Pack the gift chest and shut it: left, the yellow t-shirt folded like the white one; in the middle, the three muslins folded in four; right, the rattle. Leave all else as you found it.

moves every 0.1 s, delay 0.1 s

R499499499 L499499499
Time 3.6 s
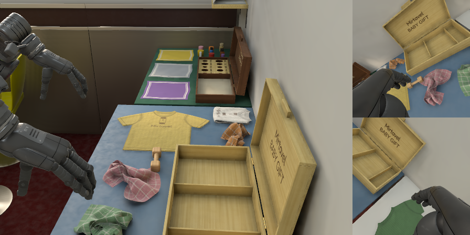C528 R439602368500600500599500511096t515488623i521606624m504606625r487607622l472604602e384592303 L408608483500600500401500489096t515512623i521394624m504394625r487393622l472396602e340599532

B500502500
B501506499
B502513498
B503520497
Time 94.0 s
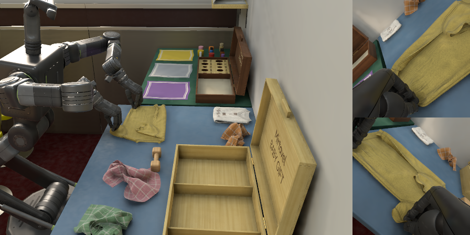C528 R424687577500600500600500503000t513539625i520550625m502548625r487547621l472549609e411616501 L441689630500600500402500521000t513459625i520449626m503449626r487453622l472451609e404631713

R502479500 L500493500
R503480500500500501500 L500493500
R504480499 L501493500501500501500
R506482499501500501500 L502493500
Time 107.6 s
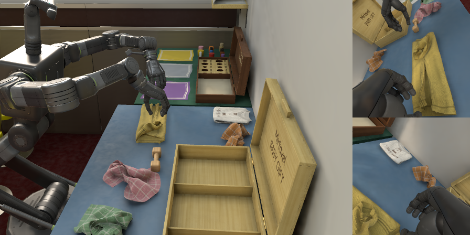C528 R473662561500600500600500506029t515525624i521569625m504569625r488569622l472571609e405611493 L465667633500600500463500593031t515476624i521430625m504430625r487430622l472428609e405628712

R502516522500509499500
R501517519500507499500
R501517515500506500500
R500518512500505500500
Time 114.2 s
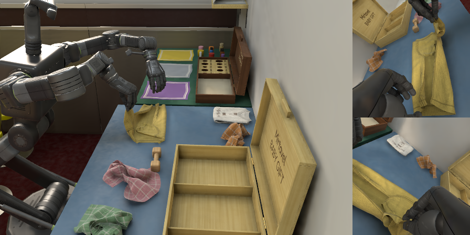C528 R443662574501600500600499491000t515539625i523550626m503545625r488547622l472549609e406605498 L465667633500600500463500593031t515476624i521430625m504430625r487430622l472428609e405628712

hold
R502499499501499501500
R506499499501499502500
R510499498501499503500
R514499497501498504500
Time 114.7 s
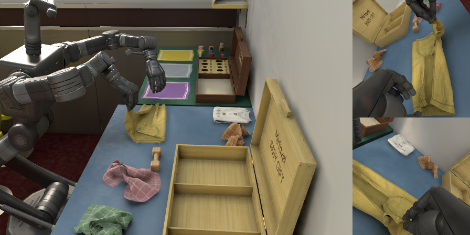C528 R445662574498600500600502492000t515539625i523550626m503545625r488547622l472549609e406605498 L465667633500600500463500593031t515476624i521430625m504430625r487430622l472428609e405628712

R518500497501497506500
R520500497501497506500
R521501497501497506500
R521502497501497506500
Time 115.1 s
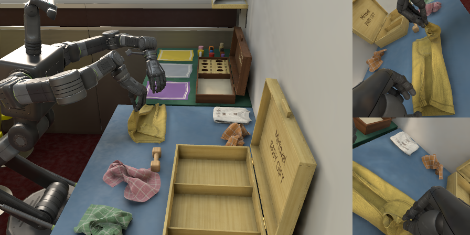C528 R453662573489599501599511496000t515540625i523550626m503545625r488547622l472549609e407608498 L465667633500600500463500593031t515476624i521430625m504430625r487430622l472428609e405628712

R520505497501498506500e505504506
R519508497501498506500
R518511497501498506500
R518515497501498506500
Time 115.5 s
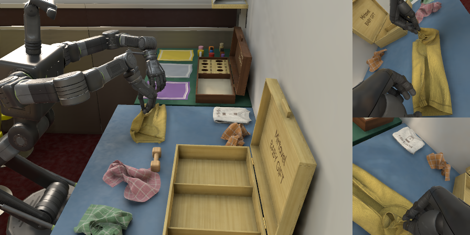C528 R461665572480598502598520499000t515540625i523550626m503545624r488547622l472549609e409609500 L465667633500600500463500593031t515476624i521430625m504430625r487430622l472428609e405627712

R517516497501498505500
R515516498501499505500
R514515498501499506500
R512516498501499506500
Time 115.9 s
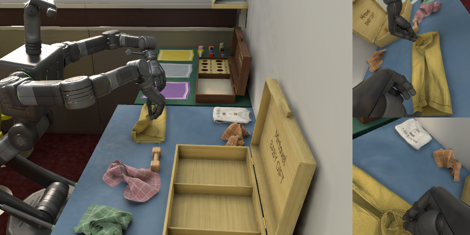C528 R468673571470595503596530502000t515540625i523550626m503545624r488547622l472549609e413616504 L465667633500600500463500593031t515476624i521430625m504430625r487430622l472428609e405627712

R511517498501499506500
R510519498501499506500
R509517499501499505500
R506515499501500504500
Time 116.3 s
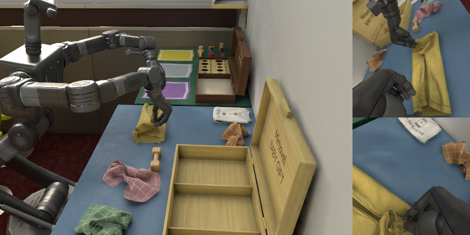C528 R473680571463593503593537504000t515540625i523550626m503545624r488547622l472549609e415620508 L465667633500600500463500593031t515476624i521430625m504430625r487430622l472428609e405627712

R504511499501500503500
R502507498
R500502499t504534483
R499500499500500500500
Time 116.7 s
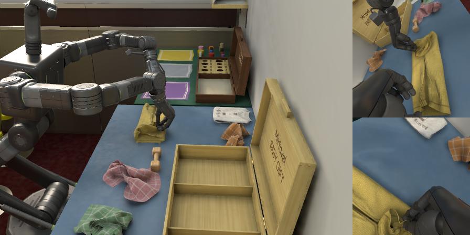C528 R474684571459591504591541504000t515540625i523550626m503545624r488547622l472549609e417624510 L465667633500600500463500593031t515476624i521430625m504430625r487430622l472428609e405627712

hold
R499499500
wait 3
R499499498
R500499497
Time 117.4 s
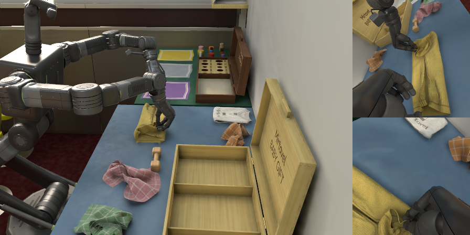C528 R474684571459591504591541504000t515540625i523550626m503545624r488547622l472549609e417624510 L465667633500600500463500593031t515476624i521430625m504430625r487430622l472428609e405627712

R501499496
R501499495
R502500494
R502500493
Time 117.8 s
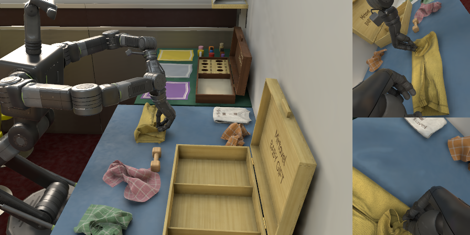C528 R475684570459591504591541504000t515540625i523550626m503545624r488547622l472549609e416624510 L465667633500600500463500593031t515476624i521430625m504430625r487430622l472428609e405627712

R502500493499500500500
R503499493
R502499494
R501499495
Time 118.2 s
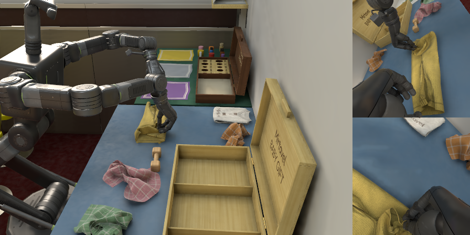C528 R476685567459591503591541504000t515540625i523550626m503545624r488547622l472549609e416624510 L465667633500600500463500593031t515476624i521430625m504430625r487430622l472428609e405627712

R501500496500500499500
R501499497
hold
R499499498
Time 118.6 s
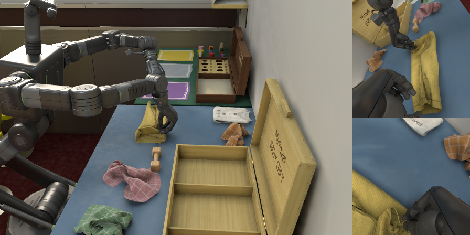C528 R477685566460591503591540504000t515540625i523550626m503545624r488547622l472549609e416624509 L465667633500600500463500593031t515476624i521430625m504430625r487430622l472428609e405627712

hold
hold
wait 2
R498498501500500499500
R497498502500500498500t503528486i497485493m501496497r500503500l499502500
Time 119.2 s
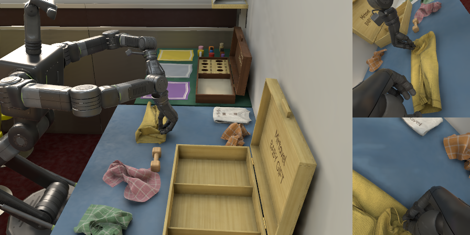C528 R477685566460591503591540504000t515540625i523550626m503545624r488547622l472549609e416624509 L465667633500600500463500593031t515476624i521430625m504430625r487430622l472428609e405627712

R496498502500500498500t501511495i498499499m500507500r500506499l498509501
R496498502500500498500t501493499i499505499m501516501r500515500l499515501
R496498503500500498500t502488500i501513500r500512500l500515500
R497498503500500498500t502486501i501516500m501514500r500508500l501509499
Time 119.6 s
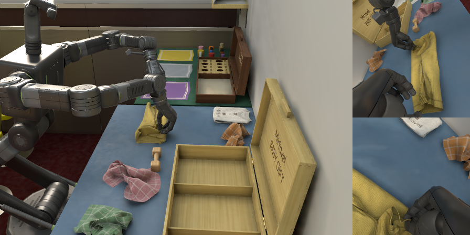C528 R476685567462593503593537504002t514538623i520554625m504557625r488557622l471561610e416624508 L465667633500600500463500593031t515476624i521430625m504430625r487430622l472428609e405627712

R497498502500500497500t500492501i501509500m500506500r500506500l501504499
R496498502t500498500i500501499
hold
Rt500501500i500499500
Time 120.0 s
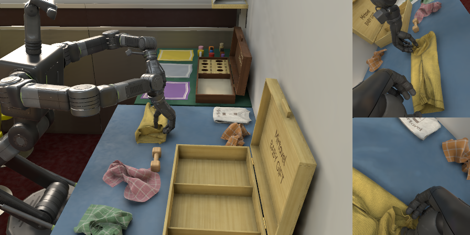C528 R475684568465594503594535504022t515528624i521565625m504565625r488565622l472567609e415623507 L465667633500600500463500593031t515476624i521430625m504430625r487430622l472428609e405627712

hold
hold
R499498500500500499500t500494500i500506500m500506500r500506500l500506500 L499499499500499500500t500498500i500501500r500502500l500502500
R499498499500500498500t500493500i500507500m500507500r500507500l500507500 L499499499500496500500t501490498i500505499m500502499
R500496499500500498500 L499500499500493499500t500498500i500501500m500501500
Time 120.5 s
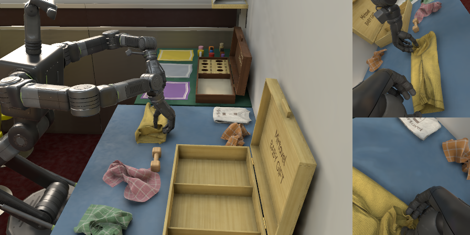C528 R475684568466594503594534504028t515525624i521568625m504568625r488569622l472571609e415623507 L465667633500600500462500592029t515475624i521431625m504430625r487431622l472429609e405627712

R500495499500500497500 L499500498500491499500t501491498i500505499m500503500
R500494499500500496500 L499500498500488500500t499504501i500499501m500501501
R499494498499500496500 L499500498500486500500
R499493498499501496500 L499501498500485500500
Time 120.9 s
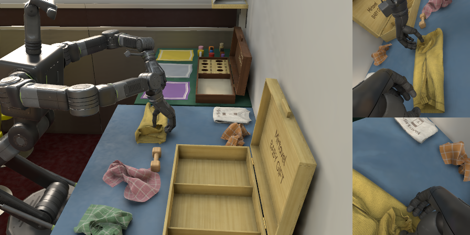C528 R476683568469595503595530504035t515522624i521572625m504572625r488572622l472574609e415622506 L465668632500600500451500587020t516468623i521434625m504433625r487432622l472430609e404627713

R498492498500501495500 L499502498501485500500
R498492498500501495500 L499502498501485500500
R498492498499500495500 L498501497500485500500
R498492498499500495500 L498501498500485500500
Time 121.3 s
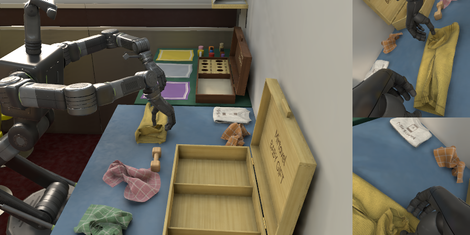C528 R476680567477597502597523502035t515522624i521572625m504572625r488572622l472574609e413620503 L465669632500600500431500572027t515474624i521432626m504432625r487432622l472430609e404626713

R498492498500501495500 L499501498500486499500
R497492497500501495500 L499501498500485499500
R496492496499501494500 L499501498500485500500e504495496
R495491495499501494500 L499501498500485500500
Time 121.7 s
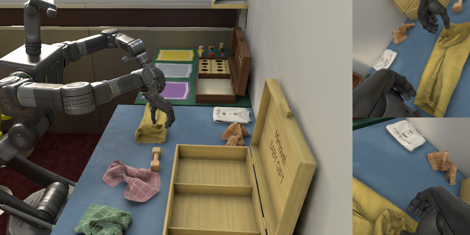C528 R476677567484599502599516501035t515522624i521572625m504572625r488572622l472574609e411618501 L465670631500600500417500555027t515474624i521432626m504432625r487432622l472430609e404625712

R495491495500502494500 L499501498500485500500
R494490495500502494500e494493492 L499502498500485500500
R494491495499502494500e494491493 L499502497501486500500
R494491495499502494500 L498501498501487500500
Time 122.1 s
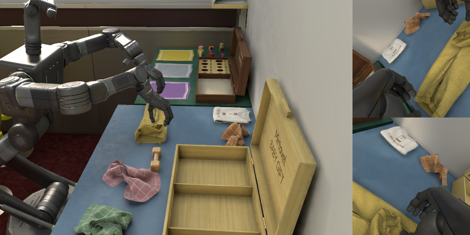C528 R474674565493600501600507499035t515522624i521572625m504572625r488572622l472574609e409615497 L465671630500600500407500536027t515474624i521432626m504432625r487432622l472430609e407625710

R494493495499501495500 L499500498500489500500
R495494496500501496500 L499500499500492500500
R497495497 L499500499500495500500
R498497499500500499500
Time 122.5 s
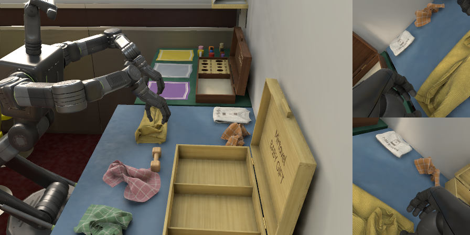C528 R472671563500600501600500496035t515522624i521572625m504572625r488572622l472574609e407614495 L465672630500600500402500522027t515474624i521432626m504432625r487432622l472430609e409625708

hold
hold
Lt501500500i500499500
Lt515495500i501487501m500495501r500499500
Lt540476492i502463497m500479505r499488502l499495500
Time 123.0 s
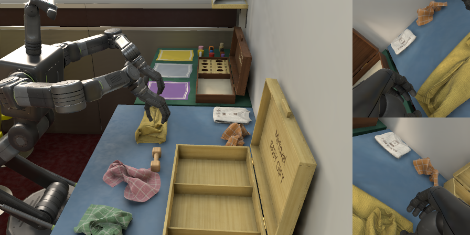C528 R472671563500600500600500497035t515522624i521572625m504572625r488572622l472574609e407614495 L465672630500600500402500521027t516474624i521431626m504432625r487432622l472430609e409625708

Lt549457477i504442484m500450499r497459499l495484499
Lt533444462i504446476m500427479r496442488l490462488
Lt500443456i503464475m501442473r496442474l491459481
Lt489464471i502484485r498465477l495471482
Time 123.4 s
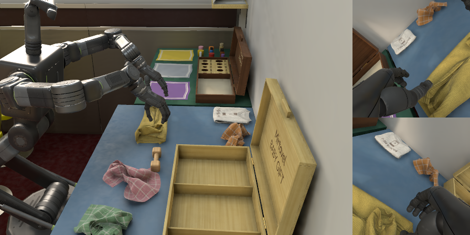C528 R472671563500600500600500497035t515522624i521572625m504572625r488572622l472574609e407614495 L465672630500600500402500521042t571422594i525367608m504364618r484380617l464401603e409625708

Lt489485489i501493493m500491491l498488490
Lt493497500m500496496r500496495l499494493
Lt496499500m500498498l499496495
Rt515505500i500511501m500505501r500501500 Lt497499500i500499499
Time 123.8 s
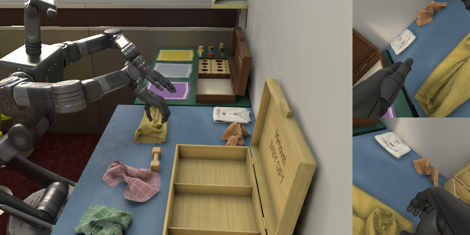C528 R472671563500600500600500497035t515522624i521572625m504572625r488572622l472574609e407614495 L465672630500600500402500521031t557397575i527356597m504347602r482356598l461380587e409625708

Rt540526492i502533496m500522503r499512502l499504500 Li500499498
Rt550546477i504552486m500556495r498530500l495518497
Rt534560461i505554474m500569479r496558485l491531490
Rt499559457i503532481m501551475r496555477l491538481 Li500499498
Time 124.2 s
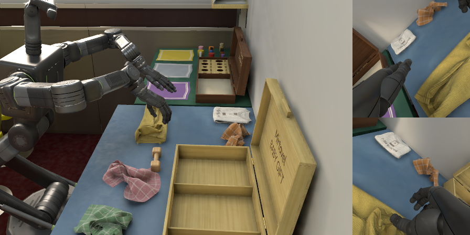C528 R472671563500600500600500497046t565555610i524617618m504615626r486596623l469587608e407614495 L465672630500600500402500521029t555396575i526357598m504346602r482355597l460378585e409625708

Rt486538471i501513490r498531483l494528481
Rt488516488i501507493m500508492r499510492
Rt494505497r499506493l499506494
Rl499503497
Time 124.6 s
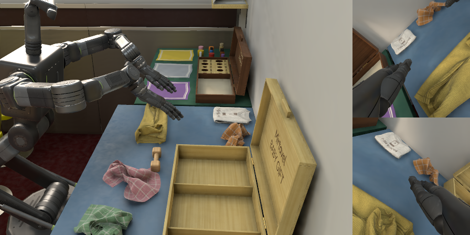C528 R472671563500600500600500497028t559602574i526640601m504652604r483639603l461620589e407614495 L465672630500600500402500521029t555396575i526359600m504346602r482355597l460378585e409625708

R498499499t497501501r500504496 L497499500500501499500
R497499498500499499500t501499501 L495500500500503498500
R496500497500498498500 L492500500499506498500
R495500497500497497500 L491500501499509497500
